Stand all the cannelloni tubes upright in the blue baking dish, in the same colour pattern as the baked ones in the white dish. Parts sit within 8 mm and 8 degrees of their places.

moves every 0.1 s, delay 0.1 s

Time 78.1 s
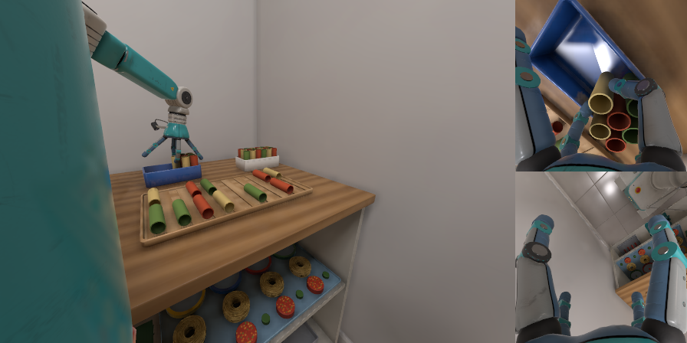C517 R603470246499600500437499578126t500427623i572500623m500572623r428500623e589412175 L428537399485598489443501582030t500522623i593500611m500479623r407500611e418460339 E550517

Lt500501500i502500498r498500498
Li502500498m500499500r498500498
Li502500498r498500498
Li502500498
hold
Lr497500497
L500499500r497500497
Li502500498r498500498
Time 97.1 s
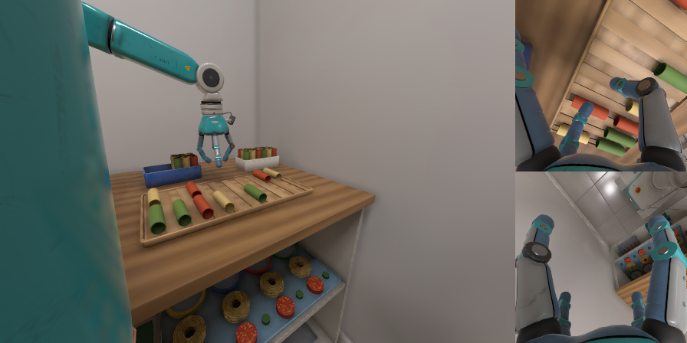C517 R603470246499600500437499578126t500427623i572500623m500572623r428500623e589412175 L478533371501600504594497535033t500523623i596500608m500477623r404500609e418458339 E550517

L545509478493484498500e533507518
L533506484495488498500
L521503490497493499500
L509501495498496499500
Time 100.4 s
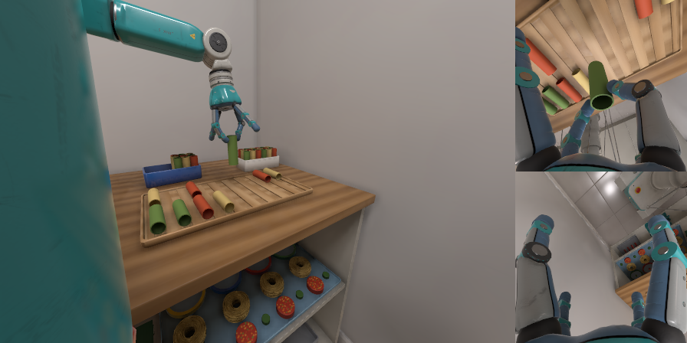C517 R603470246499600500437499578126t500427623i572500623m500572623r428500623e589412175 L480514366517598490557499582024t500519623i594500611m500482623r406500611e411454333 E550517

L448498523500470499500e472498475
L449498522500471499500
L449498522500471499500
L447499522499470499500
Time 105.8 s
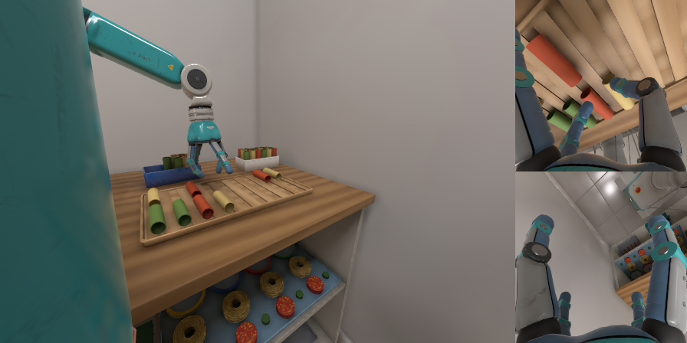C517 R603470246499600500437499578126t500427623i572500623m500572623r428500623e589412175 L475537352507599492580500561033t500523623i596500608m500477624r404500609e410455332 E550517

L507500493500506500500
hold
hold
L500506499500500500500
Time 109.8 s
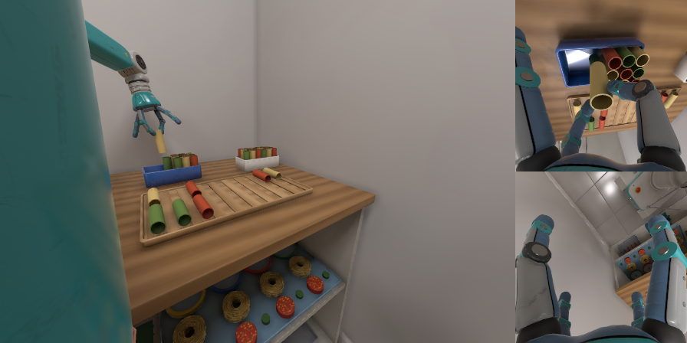C517 R603470246499600501437499578126t500427623i572500623m500572623r428500623e589412175 L415513400524597496517500599023t500519623i593500611m500482624r407500611e407456330 E550517

hold
hold
L501502499500500506500
L503506498501501510500
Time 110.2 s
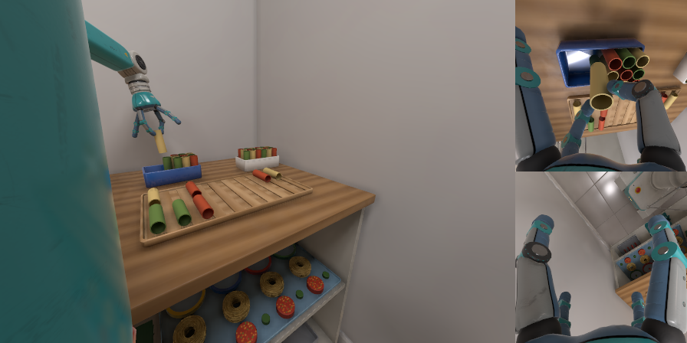C517 R603470246499600500437499578126t500427623i572500623m500572623r428500623e589412175 L415514400523597496517500599023t500519623i593500611m500482624r407500611e407455330 E550517

L504514498501501508500
L504522497500500505500
L503526498
L503525501
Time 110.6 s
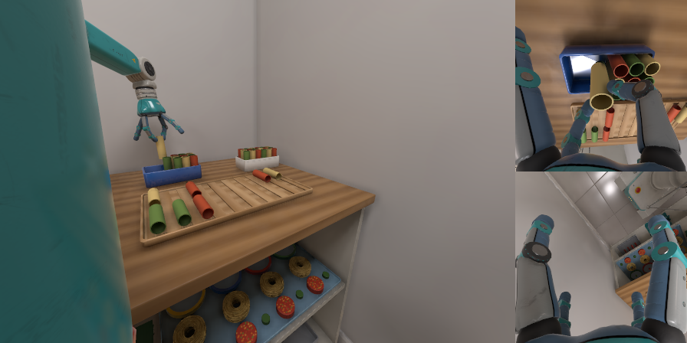C517 R603470246499600500437499578126t500427623i572500623m500572623r428500623e589412175 L417522399512599496517502598023t500519623i593500611m500482624r407500611e407456330 E550517

L503524502
L504522503
L503519503
L502515502
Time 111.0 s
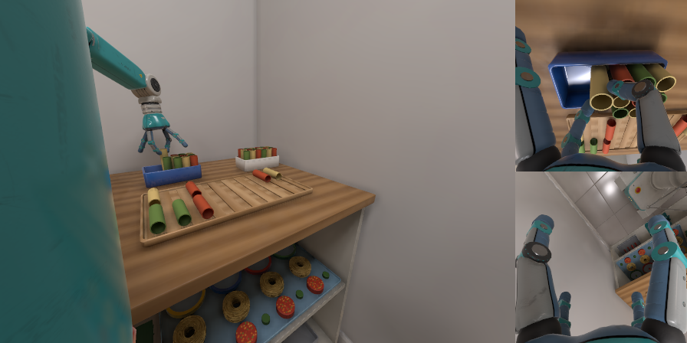C517 R603470246499600500437499578126t500427623i572500623m500572623r428500623e589412175 L418532400512599496517502598023t500519623i593500611m500482624r407500611e410458334 E550517

L501511501
L500507500m500501500
Lt500499500
L500500500t500501500m500499500
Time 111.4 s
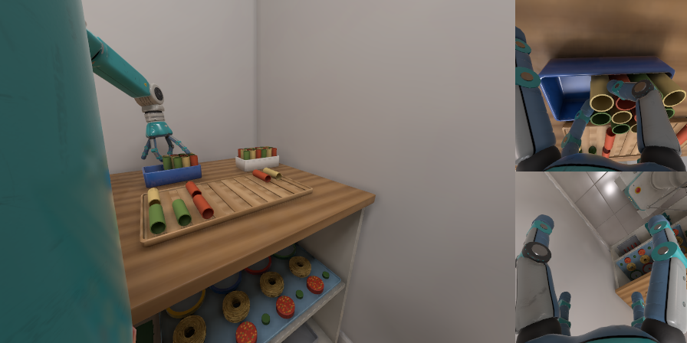C517 R603470246499600501437499578126t500427623i572500623m500572623r428500623e589412175 L419537401512599496517502598024t500519623i593500611m500482624r407500611e411459335 E550517

Lt500503500m500498500
Lt500504500m500496500
Lt500504500m500496500
Lt500502500i501500499m500496500r499500499
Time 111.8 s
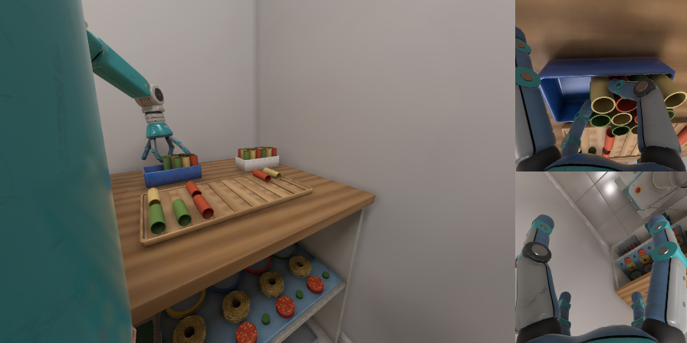C517 R603470246499600500437499578126t500427623i572500623m500572623r428500623e589412175 L419537401512599496517502598029t500522623i593500611m500479624r407500611e412459335 E550517

Li502500498r498500499
Lm500499499
Li502500498r498500499
Lr499500499
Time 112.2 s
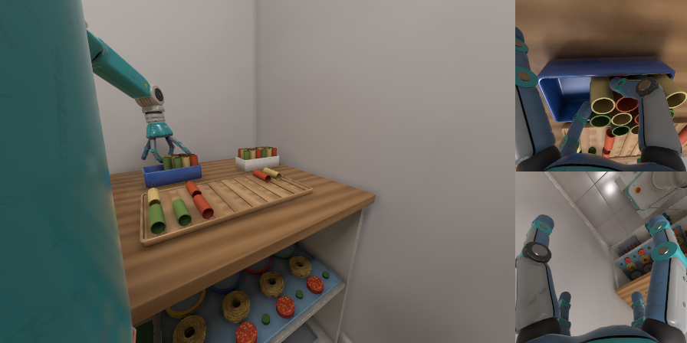C517 R603470246499600500437499578126t500427623i572500623m500572623r428500623e589412175 L419537401512599496517502598033t500523623i595500610m500477623r405500609e412459335 E550517

Li501500499
hold
L499497499
L499490499
L500480499
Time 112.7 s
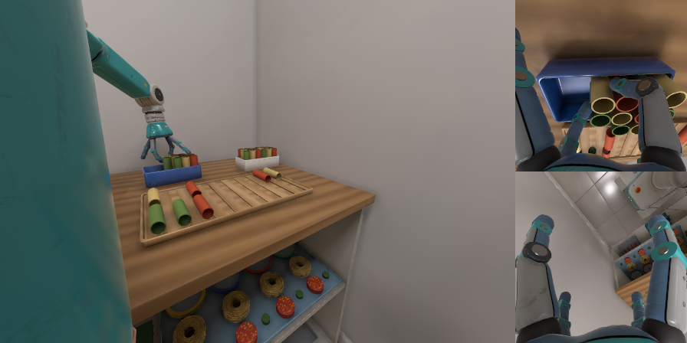C517 R603470246499600500437499578126t500427623i572500623m500572623r428500623e589412175 L419536401512599496517502598033t500523623i596500609m500477623r404500609e411459335 E550517

L503468497500502500500
L508461492500506500500
L521472477500516499500
L536489463500526498500e480495480
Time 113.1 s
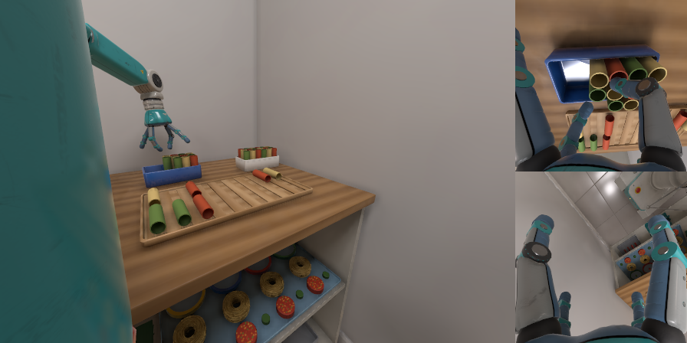C517 R603470246499600500437499578126t500427623i572500623m500572623r428500623e589412175 L422523398512599495524501597033t500523623i596500608m500477623r404500608e406455329 E550517

L543496456500530498500
L544499456499530498500
L543502456499530498500
L542506457499530498500
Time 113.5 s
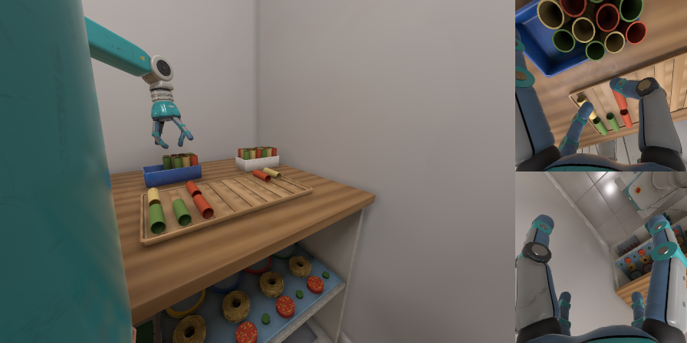C517 R603470246499600500437499578126t500427623i572500623m500572623r428500623e589412175 L440522379511599489564501577033t500523623i596500608m500477623r404500608e400454323 E550517

L532520467499523499500
L522533478499515499500
L511531489499507499500
L503521496500502499500
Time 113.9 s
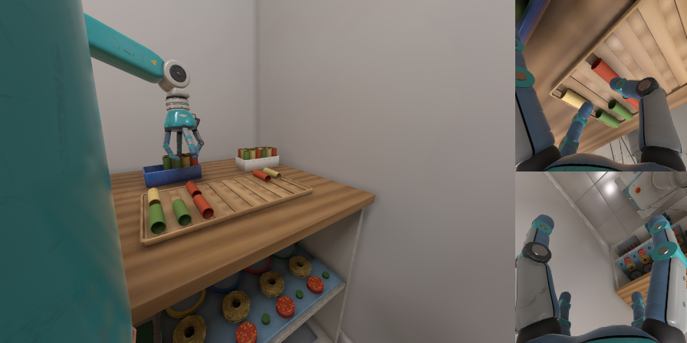C517 R603470246499600500437499578126t500427623i572500623m500572623r428500623e589412175 L453533366509599485584501554033t500523623i596500608m500477623r404500608e402454326 E550517

L499510499
hold
hold
hold
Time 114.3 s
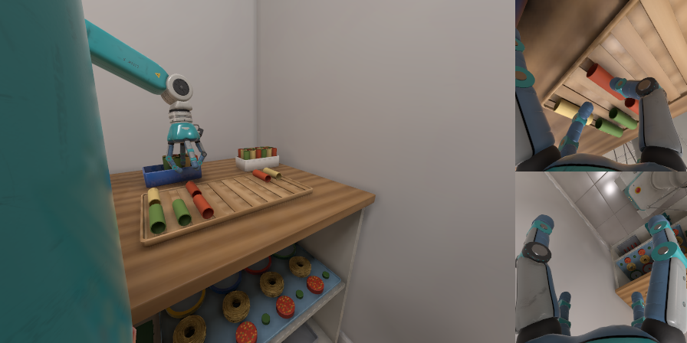C517 R603470246499600500437499578126t500427623i572500623m500572623r428500623e589412175 L453537366509598485585500553033t500523623i596500608m500477623r404500608e403454326 E550517

L500506500
L500515500
L500522500
L500525500t500496500m500503500
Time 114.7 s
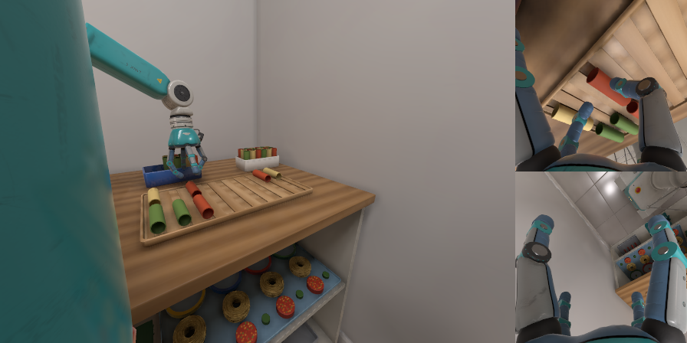C517 R603470246499600501437499578126t500427623i572500623m500572623r428500623e589412175 L453543366509598485585500553033t500523623i596500608m500477623r404500608e405455328 E550517

L499522499t500495500m500504500
L500515499
L499507499t500495500m500504500
Lt500495500m500504500
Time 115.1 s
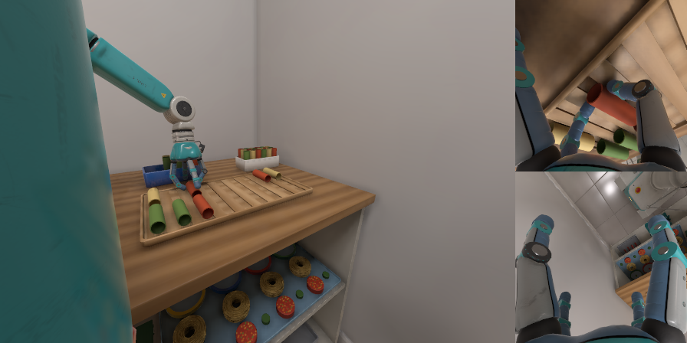C517 R603470246499600501437499578126t500427623i572500623m500572623r428500623e589412175 L453551366509599485585500553025t500518623i596500608m500480623r404500608e407456331 E550517

Lt500499500m500501500
Lt500500499i499500501r501500501
L500500500i498500502r502500502
L500499499501500501500
L501492497507500504500i498500502r502500502
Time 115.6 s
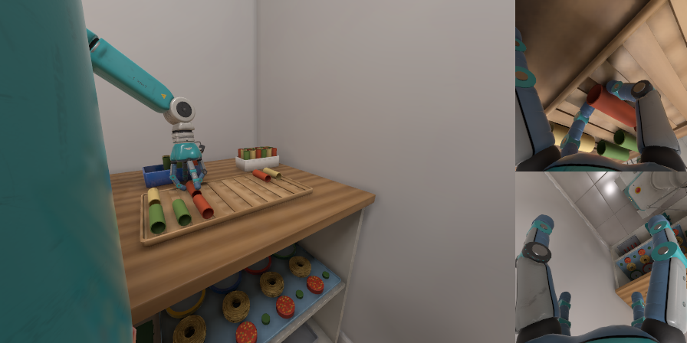C517 R603470246499600501437499578126t500427623i572500623m500572623r428500623e589412175 L453551366508599486585500553024t500518623i595500610m500480623r405500610e407456331 E550517

L503483495513500508500t500499500
L505473491515500510500
L507467489516500510500e488498488
L507464489517500510500m500502499
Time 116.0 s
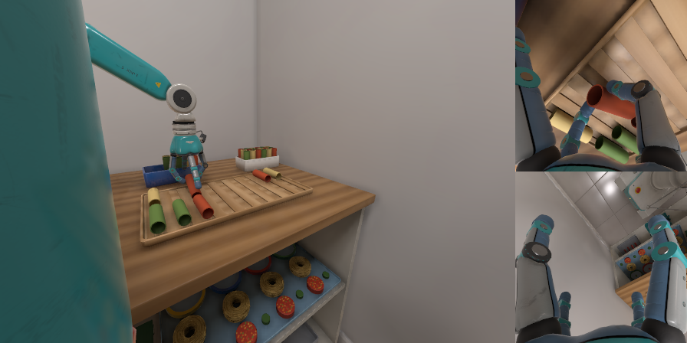C517 R603470246499600500437499578126t500427623i572500623m500572623r428500623e589412175 L455541363495600507585500553024t500518623i594500611m500480623r406500611e402454326 E550517

L506463490516500509500
L500459495509501506500
L494454503503504502500
L480458515500513501500t500498499m500501500
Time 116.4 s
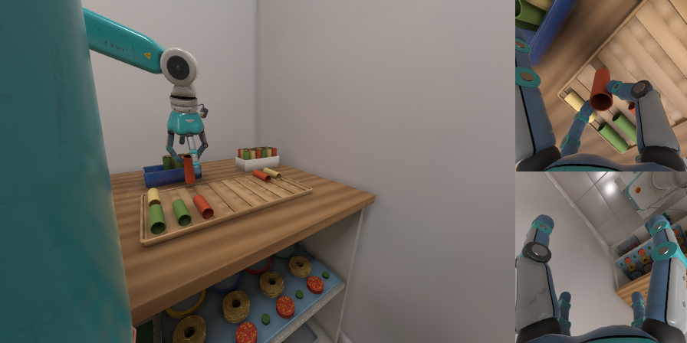C517 R603470246499600500437499578126t500427623i572500623m500572623r428500623e589412175 L455523362487596523586499551024t500518623i593500611m500481623r407500611e398453321 E550517

L466468525499522501500
L458481532499527500500e481505475
L456492534499529500500t500499500e486507481
L457497534499529500500m500502499e491506488
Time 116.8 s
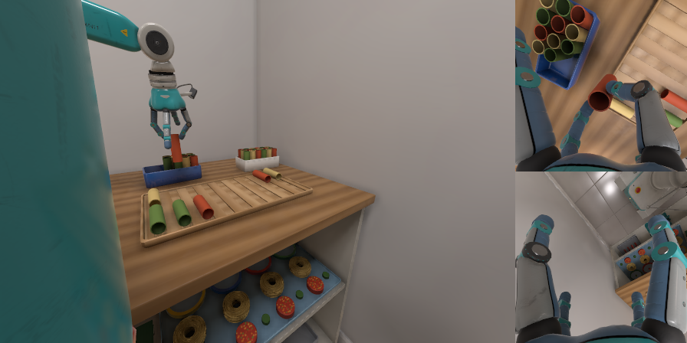C517 R603470246499600500437499578126t500427623i572500623m500572623r428500623e589412175 L439514375496597524599500515024t500517623i593500611m500480623r407500611e391455311 E550517

L460497531500527500500
L470497523500521500500
L480498515500514501500
L491498507
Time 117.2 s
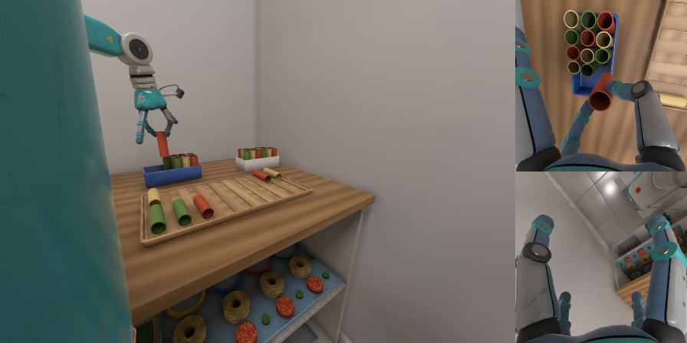C517 R603470246499600501437499578126t500427623i572500623m500572623r428500623e589412175 L426513386504597524599500484024t500518623i593500611m500480623r407500611e390456310 E550517

hold
hold
hold
L499510501502500498500
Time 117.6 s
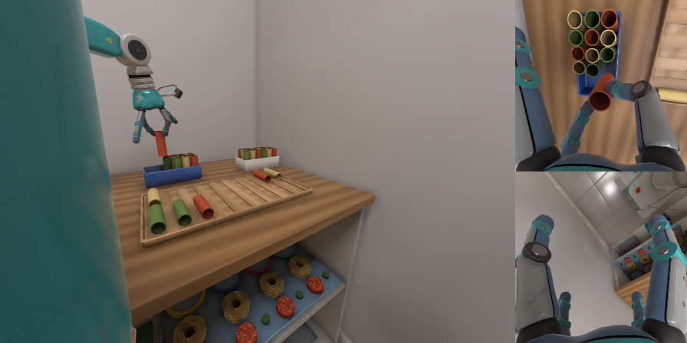C517 R603470246499600501437499578126t500427623i572500623m500572623r428500623e589412175 L425513386504597524599500483024t500518623i593500611m500480623r407500611e390456310 E550517

L498521502503500496500
L498526503502500497500
L501528503e502505506
L504528503
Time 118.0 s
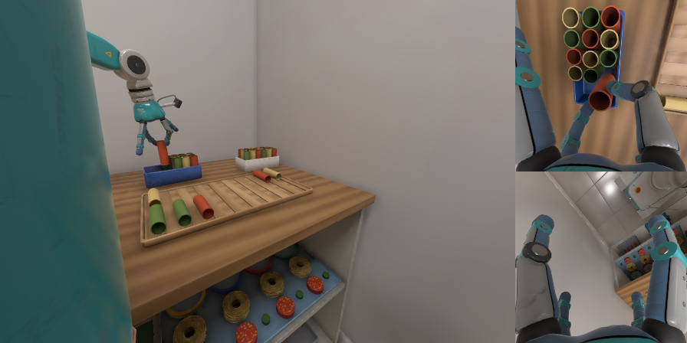C517 R603470246499600501437499578126t500427623i572500623m500572623r428500623e589412175 L425524388508596526598497483024t500518623i593500611m500480623r407500611e390457310 E550517

L504525502
L504521501
L504518501
L502514501
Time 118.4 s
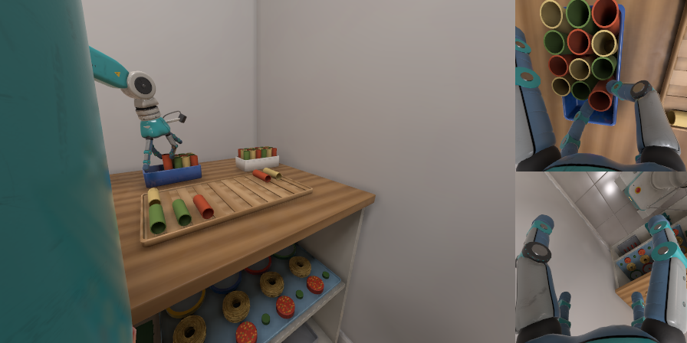C517 R603470246499600501437499578126t500427623i572500623m500572623r428500623e589412175 L427535389507596527598497483024t500518623i593500611m500480623r407500611e392457314 E550517

L500508500m500501500
L500503500t500499500
Lt500501500m500499500
Lt500503500m500498500
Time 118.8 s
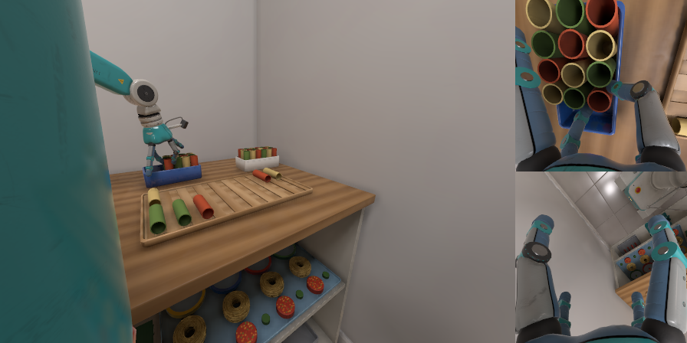C517 R603470246499600501437499578126t500427623i572500623m500572623r428500623e589412175 L427537389507596527598497483024t500518623i593500611m500480623r407500611e393457315 E550517

Lt500504500m500496500
hold
L500498499t500504500m500498500
Lt500502500i501500499r499500499
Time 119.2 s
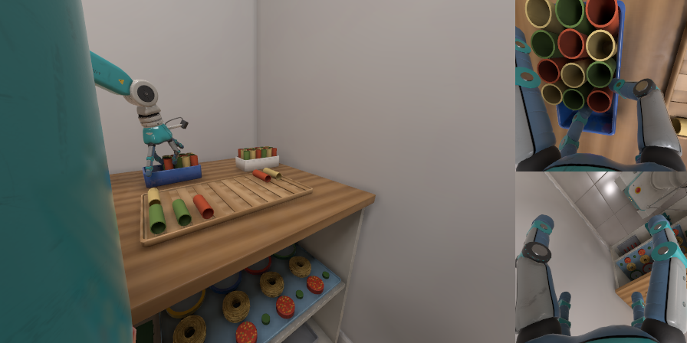C517 R603470246499600500437499578126t500427623i572500623m500572623r428500623e589412175 L427537389507596527598497483032t500522623i593500611m500477623r407500611e393457315 E550517

Li502500498r498500498
hold
Li502500498r498500498
hold
hold
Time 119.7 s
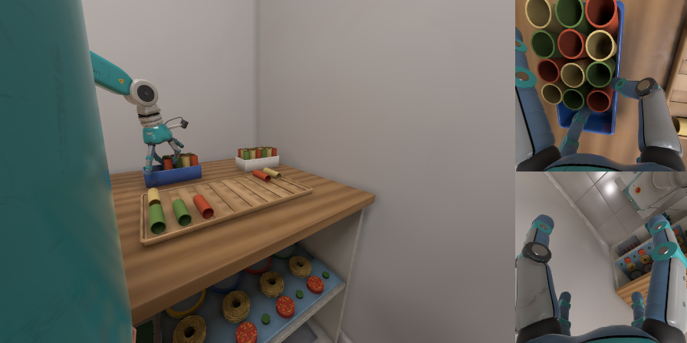C517 R603470246499600500437499578126t500427623i572500623m500572623r428500623e589412175 L427537389507596527598497483033t500523623i595500609m500477623r404500609e393457315 E550517

L500491500
L500481500
L503469499500499500500e495501493
L511464499499497500500e497501496
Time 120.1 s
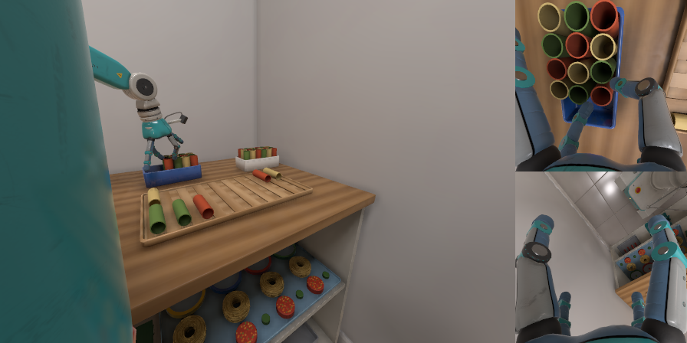C517 R603470246499600500437499578126t500427623i572500623m500572623r428500623e589412175 L428530389507596527599497483033t500523623i596500609m500477623r404500609e391457313 E550517

L531478498498492500500
L551497498496488500500
L561507498495486500500
L561510497496485499500
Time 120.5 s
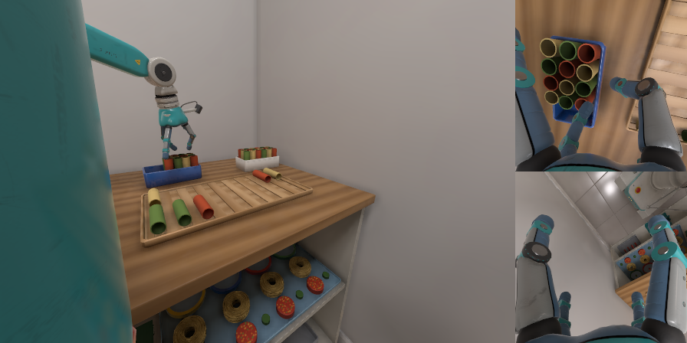C517 R603470246499600500437499578126t500427623i572500623m500572623r428500623e589412175 L447526388503597522600497499033t500523623i596500609m500477623r404500609e399455323 E550517

L560510496496485499500
L560509497495485499500
L560509497495485500500
L560510497496485500500
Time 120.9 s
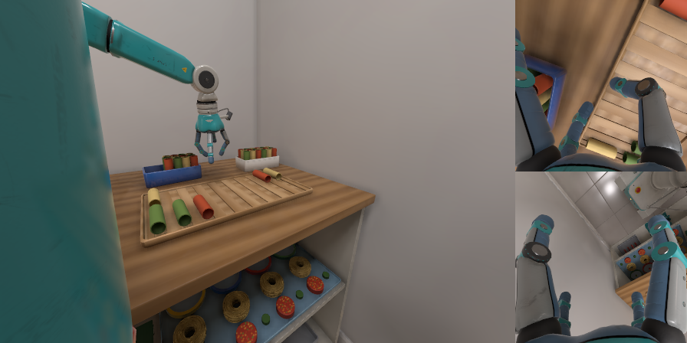C517 R603470246499600501437499578126t500427623i572500623m500572623r428500623e589412175 L474531386499599516597497522033t500523623i596500609m500477623r404500609e418456338 E550517

L559509497496485499500e552503525
L559509497496485499500e555503521
L556508497496486499500e553505516
L550508497496487499500
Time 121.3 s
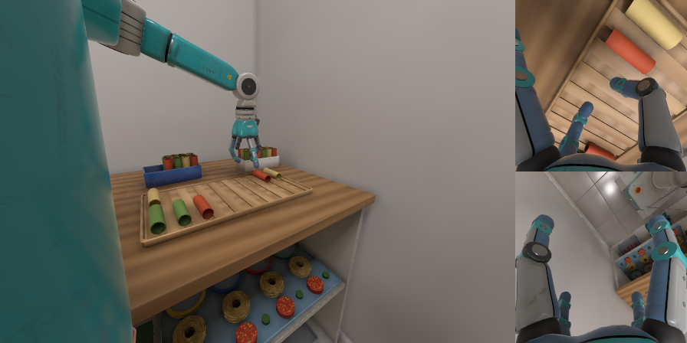C517 R603470246499600501437499578126t500427623i572500623m500572623r428500623e589412175 L499536385497600509590499544033t500523623i596500609m500477623r404500609e441458347 E550517

L536505498497491499500
L523502498499494500500
L510500499500497500500
hold
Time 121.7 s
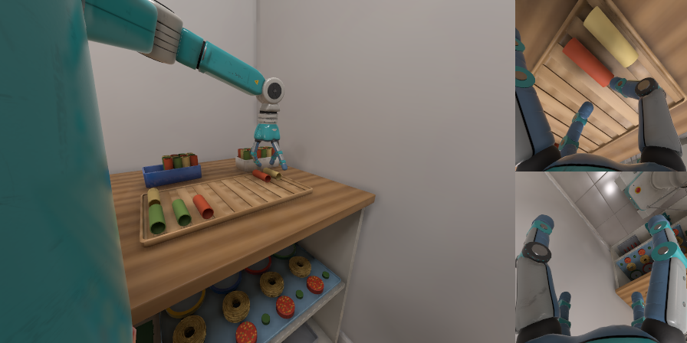C517 R603470246499600501437499578126t500427623i572500623m500572623r428500623e589412175 L511537384496600506585500553033t500523623i596500609m500477623r404500609e453460349 E550517

L499499500
hold
L499500500
L499506501
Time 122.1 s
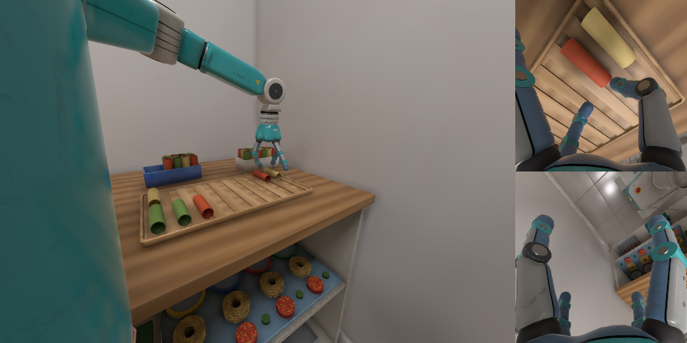C517 R603470246499600500437499578126t500427623i572500623m500572623r428500623e589412175 L511538384496600506585500553033t500523623i596500609m500477623r404500609e453460349 E550517

L498514503
L498521503500499500500
L498525502t500495500m500504500
L499521501t500494500m500505500
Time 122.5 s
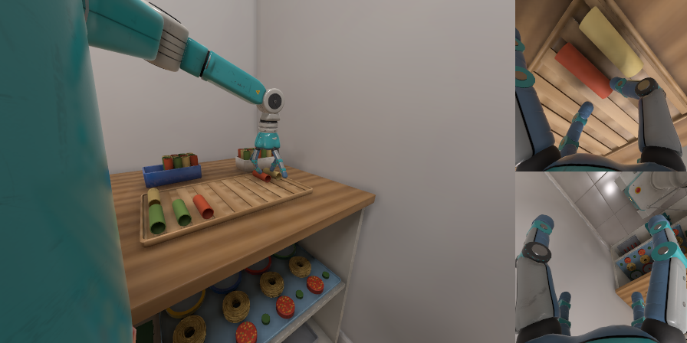C517 R603470246499600500437499578126t500427623i572500623m500572623r428500623e589412175 L510547386496600506584500554032t500522623i596500609m500477623r404500609e454464350 E550517

L499515500t500494500
L499506500t500494500m500505500
Lt500498499m500502499
Li499500501r501500501
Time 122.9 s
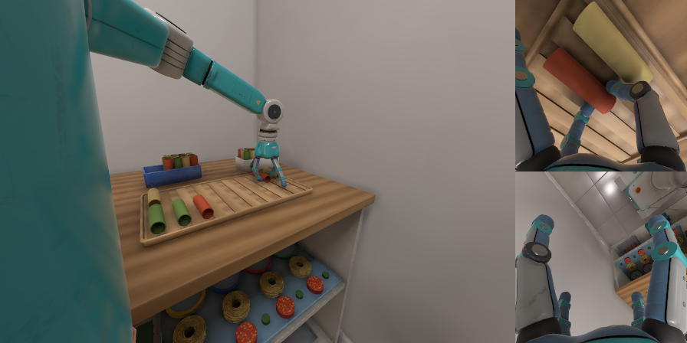C517 R603470246499600501437499578126t500427623i572500623m500572623r428500623e589412175 L510551386496600506585500553023t500517624i596500609m500480623r404500609e455466350 E550517

Li498500502r502500502
hold
L499498500499500499500
L498492502494500496500
L496483505489500493500
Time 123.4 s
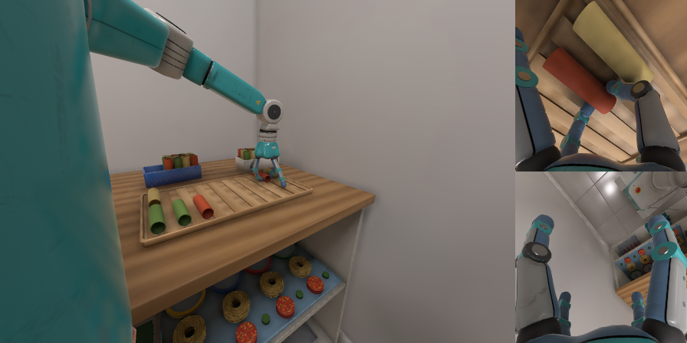C517 R603470246499600500437499578126t500427623i572500623m500572623r428500623e589412175 L510551386497600504585500553024t500517623i594500610m500480623r406500610e455467350 E550517

L494473508487500492500
L493467509487500492500
L493464510487500491500
L492464510488500492500i499500501r501500501
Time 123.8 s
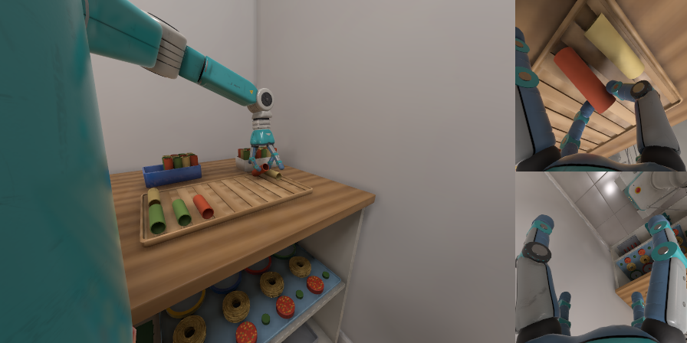C517 R603470246499600501437499578126t500427623i572500623m500572623r428500623e589412175 L508539389509598485584500554024t500517623i594500611m500480623r406500610e452466350 E550517

L492460506493499496500
L490455501498496499500
L476458498500488500500i500500499
L458467498500480500500i501500499
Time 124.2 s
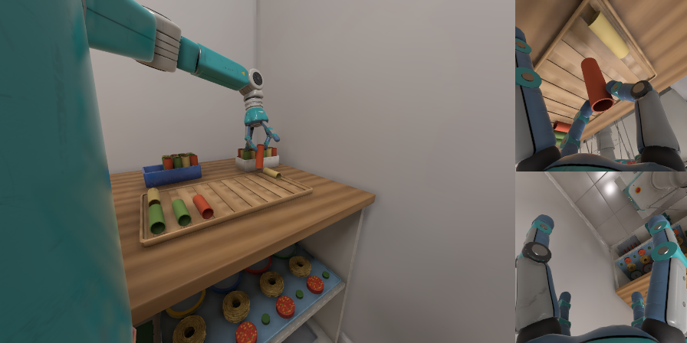C517 R603470246499600500437499578126t500427623i572500623m500572623r428500623e589412175 L504521391516596477582500558023t500517623i593500611m500481623r407500611e445460348 E550517

L445481498500474501500i500500499r500500499
L441492498500471501500
L441497497500470501500
L440498497500470501500r499500500
